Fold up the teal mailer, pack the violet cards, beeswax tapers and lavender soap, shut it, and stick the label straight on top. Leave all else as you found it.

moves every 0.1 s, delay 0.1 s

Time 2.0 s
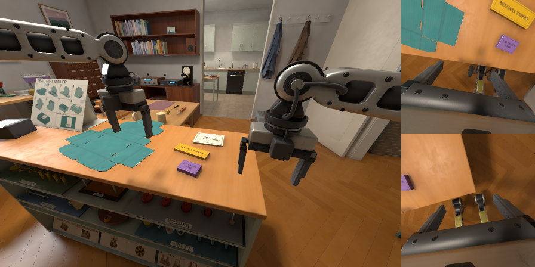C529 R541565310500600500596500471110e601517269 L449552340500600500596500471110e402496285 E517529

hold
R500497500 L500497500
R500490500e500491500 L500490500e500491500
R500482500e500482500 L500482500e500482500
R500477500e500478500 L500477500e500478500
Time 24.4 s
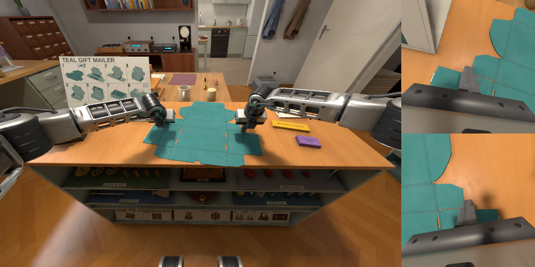C542 R551605369500594535600500499000e595538296 L460603380501580560600500499000e410547296 E500542

R498503476 L496505465
R498503477 L496505465
R497503477 L496505465
R497503478 L496505467
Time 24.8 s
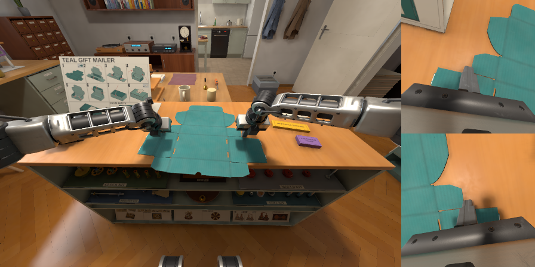C542 R550605360500593536600500499000e601537292 L458603365501580560600499499000e401547290 E500542

R497503480e508496494 L496505470
R498503483 L497505475
R499503486 L498505481
R499501492 L498503489
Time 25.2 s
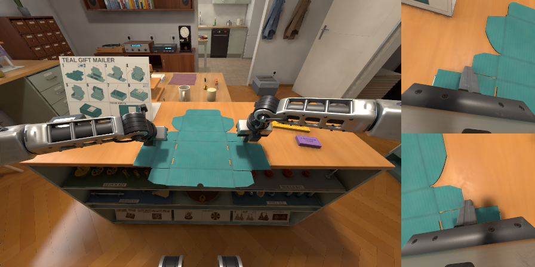C542 R549604352500593536600500499000e604536290 L457603354501580560600499499000e395547285 E500542

R500498497 L499500496
R503488504 L496491503
R507479510 L494481508
R505484507 L495483507
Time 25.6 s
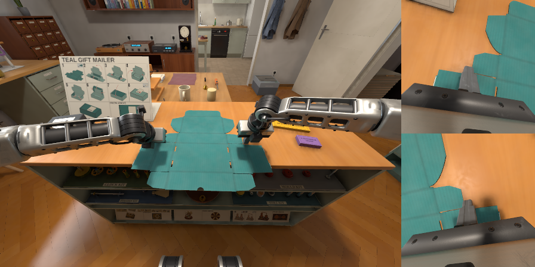C542 R549602351500594534600500499000e605534289 L456602351501581559600500499000e394546283 E500542

R502493503 L498493503
hold
hold
hold
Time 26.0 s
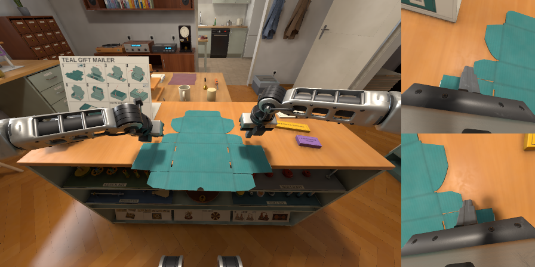C542 R551598353500594534600500499000e605533289 L455597353501581558600500499000e394544283 E500542

R504497504493512510500 L522498481499500500540
R508493508485523520500 L544495462497501500540
R510491509482527524500 L552493456496501501540
R508490509482527524500 L551493456496501500540
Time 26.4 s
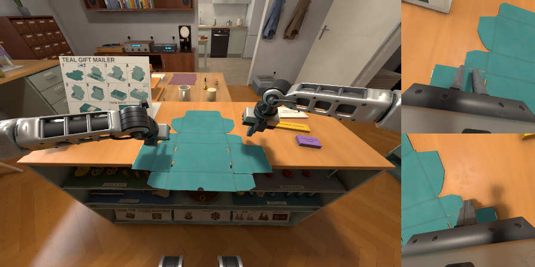C542 R552596355491597524597513481000e605534289 L464596345501582557600500499034e397544287 E500542

R507489510482527524500 L550494456496501500537
R507489511482527524500 L549497458496500500500
R506491511482527524500 L546504463499500500500
R504493512482527524500 L540513469503500500500
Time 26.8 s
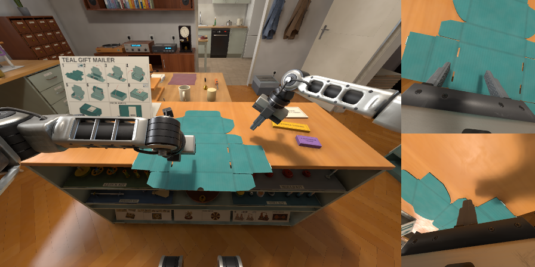C542 R556592359462592506570534437000e605537289 L487594326501585552600500498080e414546297 E500542

R500497513483526523500 L531518478505500500500
R498503514483526523500 L522521486504501500500e527511504
R495509515482527524500 L511520493e515503502
R493513515482527524500 L503518497501500499500e505500501
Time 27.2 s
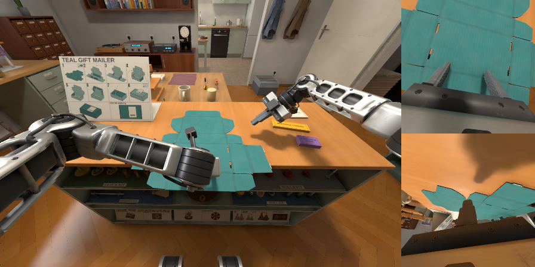C542 R556590365433574505526530408000e602544291 L501601316501582557600501498080e430552302 E500542

R493514516482527523500 L500510500e501501500
R491514516484525522500
R479511511491514515500
R466509506498502508500
